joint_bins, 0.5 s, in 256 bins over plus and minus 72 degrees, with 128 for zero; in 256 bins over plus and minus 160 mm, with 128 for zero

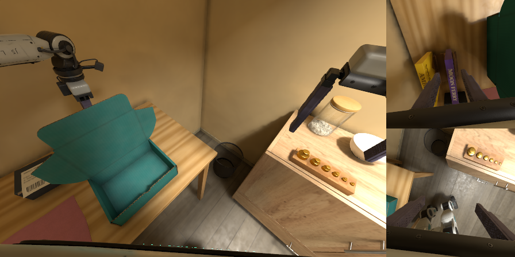R joints 112 65 -81 121 -66 109 -90, 340 -280 334, 0 0 -100, -50 -87 0, 128. L joints 110 48 -125 69 -74 85 -27, 522 426 180, -11 10 -99, -68 -74 0, 54. Torso joints 383. Base. Head 3 49. Camera 148 4 569, 66 3 -75, 5 -100 0

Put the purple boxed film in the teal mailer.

128 128 128 128 128 128 128 255 118 129 132 128 123 122 129 108 127 128 128 128 128 128
